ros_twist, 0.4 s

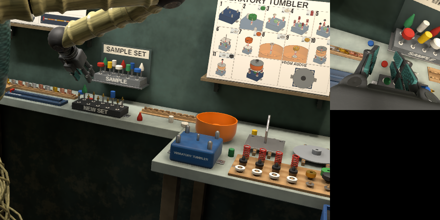R 501 167 115, 54 50 -68, 68 -73 0, 41. Camera -31 -1448 520, 47 83 -30, 88 -47 8

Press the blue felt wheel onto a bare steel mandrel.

twist: {linear: {x: 0.025, y: 0.198, z: -0.075}, angular: {x: 0.19, y: -0.19, z: 0.00}}
gripper: {position: 0.041}
